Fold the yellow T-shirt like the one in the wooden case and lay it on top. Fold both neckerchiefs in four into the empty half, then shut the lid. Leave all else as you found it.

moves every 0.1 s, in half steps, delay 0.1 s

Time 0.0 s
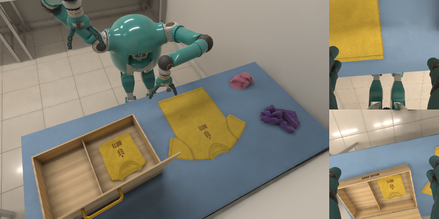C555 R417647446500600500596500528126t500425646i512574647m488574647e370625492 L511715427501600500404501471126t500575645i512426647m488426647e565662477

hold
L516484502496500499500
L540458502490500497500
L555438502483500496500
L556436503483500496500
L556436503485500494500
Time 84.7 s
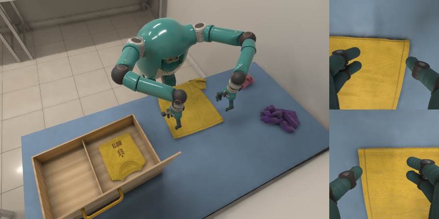C555 R529735393499600503461497592063t500460646i512540647m488540647e460670417 L604737425499600503542503409064t500540646i512459647m488459647e630667493

R510534490t500505500i500495500m500495500 L497536483t500495500i500505500m500505500
R506532495t500502500i500498500m500498500 L498532489i500505500m500505500
R506532495t500510498i500493499m500493499 L498532489t500496500i500505500m500505500
R505532493t500503500i500496500m500497500 L500532490i500502500m500502500
R505532493t500507499i500494499m500495499 L499534492t500491498i500507499m500507499
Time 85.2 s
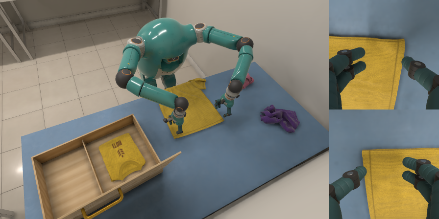C555 R531744390499600503462497592048t500468645i512533646m488533646e463675416 L604746422499600502542503409052t500534646i512465647m488465647e629672489

R506532495t500514497i500488498m500488498 L497534490t500497500i500504500m500504500
R506532495t500502500i500498500m500498500 L500532490t500493499i500506499m500506499e491510489
R503520495t500496501i500502501 L500520493t500502501i500501500m500501500
Rm500504501
hold
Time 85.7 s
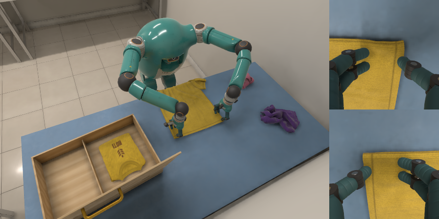C555 R532751389499600503462497592043t500470645i512529647m488530646e465678415 L603752420499600502542502409043t500530645i512470646m488470646e627675487

hold
R499506504 L499506502
R499514509 L498514503
R499516512 L497518505
R499514512 L496516502
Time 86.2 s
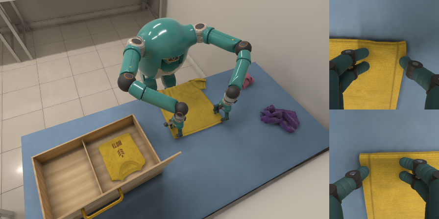C555 R532753391499600503462497592044t500469645i512530647m488530646e464679415 L603754420499600502542502409044t500531646i512470646m488470646e627676487

R498514506 L497514500
R499514502 L499514502
R500512500 L500512500
R500510500 L500510500
L500508500
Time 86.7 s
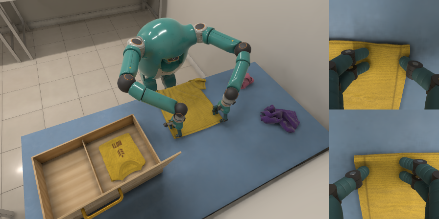C555 R532755391499600503462497592044t500469645i512530647m488530646e464680415 L603757420499600502542502409044t500531645i512470646m488470646e627677486

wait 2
Rt500499501
hold
Rt500502501i500498500m500497501 Lt500498500i500502500m500502500
R500508500t500507499i500494499m500494499 Lt500493498i500505499m500505499
Rt500515496i500488498m500488498 Lt500486497i500510498m500510498
Rt500518494i500485496m500486496 Lt500482495i500514497m500514497
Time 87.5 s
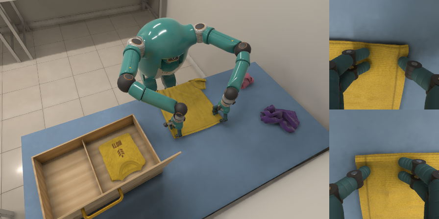C555 R532756391499600502462498592033t500475644i512525646m488525646e464680415 L603758420499600502542502409034t500525644i512474646m488474646e627677486

Rt500513497i500489498m500489498 Lt500484495i500514497m500514497
Rt500505500m500495500 Lt500491498i500509499
Rt500499502i500499501 Lt500498501i500503500m500504500
Rt500497502i500501501m500501501 Lt500502502i500500501m500500501
Rt500494502i500504502m500503502 Lt500506503i500497502m500496502
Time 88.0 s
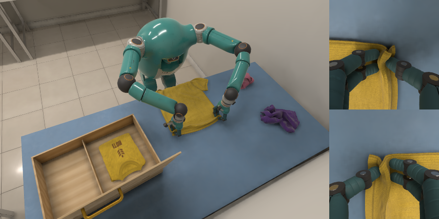C555 R532756392499600503462497592013t500486643i512515644m488516644e464680415 L603758420499600502542502409009t500512641i512485644m488486644e627677486

Rt500491503i500506502m500506502 Lt500510504i500493503m500493503
Rt500491503i500507502m500507502 Lt500511503i500492502m500492502
Rt500492502i500507502m500507502 Lt500510503i500492502m500492502
Rt500493502i500506502m500506502 Lt500509502i500494501
Rt500500501i500500501m500500501 Lt500499500i500501500m500501500
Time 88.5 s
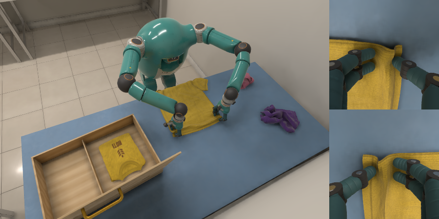C555 R532756392499600503462497592027t500478645i512522646m488522646e464680415 L603758420499600502542502409027t500522645i512478646m488477646e627677486

Rt500507499i500495499m500495499 Lt500492498i500507499m500507499
Rt500513496i500490497m500490497 Lt500485496i500512497m500512497
Rt500514495i500489497m500489497 Lt500483494i500514496m500514496
Rt500514495i500489497m500489497 Lt500484493i500514495m500514495
Rt500507498 Lt500492497i500508498m500508498
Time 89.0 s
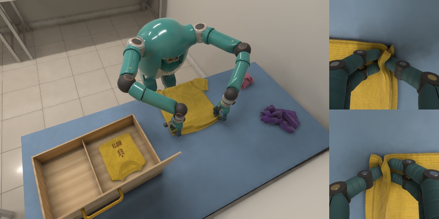C555 R532756392499600503462497592003t500492641i512512644m488512644e464680415 L603758420499600502542502409000t500507640i512490643m488490643e627677486

Rt500506498i500493498m500493498 Lt500496499m500505499
R500504500t500504499i500495499m500496499 L500502500t500498500i500503500m500503500
Rt500508497i500493498m500493498 Lt500494499i500506499m500505499
hold
Rt500515492i500487495m500487495 L500504500t500487494i500511496m500511496
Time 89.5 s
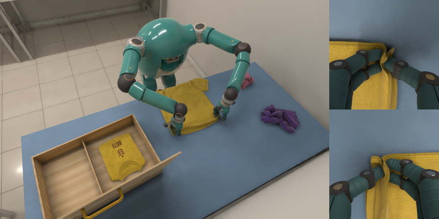C555 R532756392499600503462497592002t500492642i512511644m488510644e464680415 L603758420499600502542502409000t500508642i512490644m488490644e627677486

R500506500t500516492i500486495m500486495
Rt500519489i500483493m500484493 L500506500t500482490i500516493m500516493
Rt500520488i500482492m500483492
R501508498t500521488m500482492 Lt500480488i500518492m500517492
L501508498t500479488m500518492
R500508500
Li500519491m500518491
Ri500482492
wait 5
R502500497 L502498497
R505492493 L505490493
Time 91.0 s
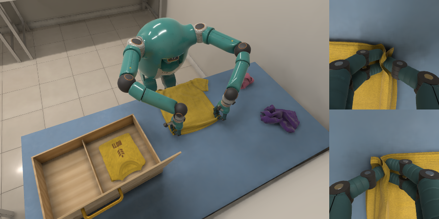C555 R532756391499600503462497592000t500492642i512510644m488510644e464680415 L603758420499600502542503409000t500507642i512490645m488491645e627677486

R507484490 L506482492
R505480489497500500500 L506480492t500479487
R511486481494498498500 L512488484497500498500
R518496471492498497500 L516498474492500497500
R522500466491500496500t500522487e522496501 L519502470491500496500
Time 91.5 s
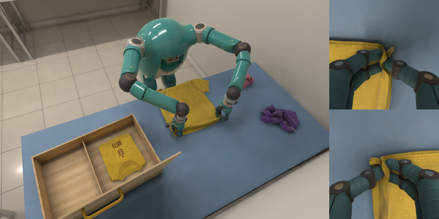C555 R535753387500600500461501592000t500492642i512509644m488510645e467679415 L605754416500600500542500409000t500507642i512490645m488491645e626677485

R523502465489500495500 L522502469491500496500
R523500465489498495500 L522500469489498495500
R519504467491498496500i500482491m500481491 L521502471489498495500
R522500466491498496500 L519500470489500495500
R522500466490500497500 L520500468491502496500
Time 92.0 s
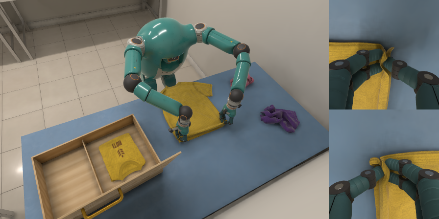C555 R541753377504599491460510591000t500492642i512509644m488510645e472680415 L611755408505599490542489410000t500507642i512491645m488491644e624678484

R523500467488500496500 L519500470491500496500m500518491
R522500466489498495500 L521502471491500496500
R522502466491498496500 L521502471489500495500
R523502465491498496500 L521502471489500495500
R522500466489498495500 L522500469491500496500
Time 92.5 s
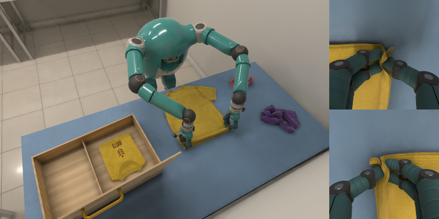C555 R547753368508598482460520589000t500492642i512509644m488510644e479682415 L617755399509598481541479411000t500507642i512491645m488491644e622680482

R520500465489500495500 L522500469491500496500
R522500466489500495500 L519500470489500495500
R522502466491498496500 L519502470489500495500
R522502466491498496500 L519502470491500496500
R520502468491500496500 L520502472491500496500
